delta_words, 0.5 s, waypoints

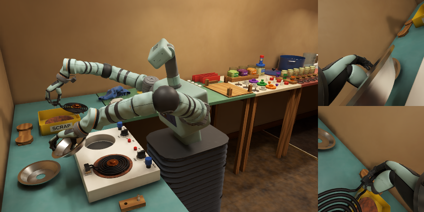R -534 448 1157, 0 100 0, -89 0 -45, 13, tips 14 27 105, 20 53 105, 6 53 105. L -375 520 822, -28 96 5, 96 27 7, 47, tips 13 -16 104, 20 -75 105, 6 -76 104. Base. Camera 663, 0 37 93, 100 -1 0

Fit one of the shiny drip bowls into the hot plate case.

R right 1 up 1 tipaway 0 close 13t504530485i498489497m500491496 L right 29 down 3 away 114 cw 20 tipleft 8 close 15t499476493i499511500m500513499 B500500500
